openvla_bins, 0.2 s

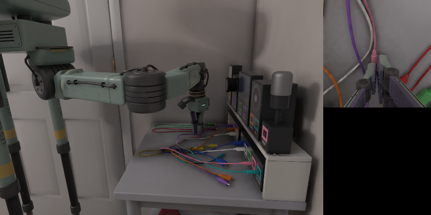R 156 96 858, 10 96 28, -39 -22 89, 1. Base. Camera 350, -4 -97 -26

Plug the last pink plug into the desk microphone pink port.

129 128 126 128 128 128 32 128 128 128
